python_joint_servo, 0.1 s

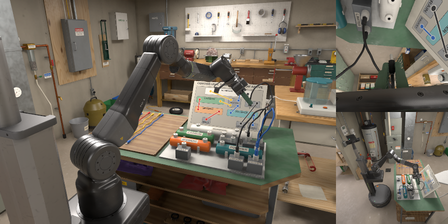R joints 20 52 52 -39 57 71, 700 -407 1111, 17 -62 -76, 96 27 -1, 12. Torso joints 496. Base. Camera -433 -467 1445, 86 37 -33, 39 -92 -2
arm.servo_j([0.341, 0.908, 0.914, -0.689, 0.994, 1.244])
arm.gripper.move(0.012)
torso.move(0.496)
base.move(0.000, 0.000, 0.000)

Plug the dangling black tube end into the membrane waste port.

arm.servo_j([0.346, 0.952, 0.995, -0.746, 0.893, 1.339])
arm.gripper.move(0.000)
